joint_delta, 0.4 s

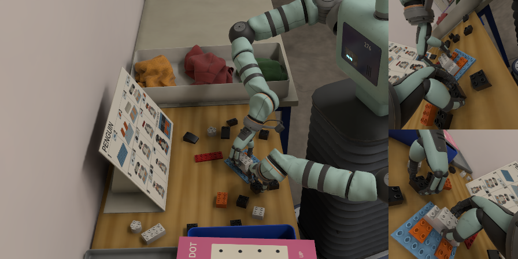R joints 77 33 -89 101 55 -77 108, 480 0 44, -1 0 -100, 97 26 -1, 30, tips 13 16 104, 20 58 105, 5 58 105. L joints 50 46 -55 93 100 -63 -19, 475 110 30, 0 0 -100, -20 98 0, 26, tips 13 -19 104, 20 -58 105, 5 -58 105. Torso joints 266. Base. Camera 906 974 1083, -21 -73 -65, -94 32 -7

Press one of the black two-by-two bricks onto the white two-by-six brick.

R532531504543534501481521t500490500i500515500m500515501 L513508489577334530784485t502476492i498513496m500512495 B500500500
